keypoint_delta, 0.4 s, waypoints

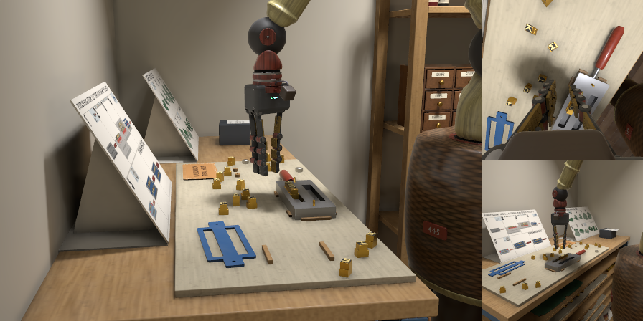R 57 269 1135, 1 100 -1, 85 0 53, 27. Base. Camera 1197, 0 22 97, 100 1 0

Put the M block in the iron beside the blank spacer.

R443513560516499486485499517 B500500500
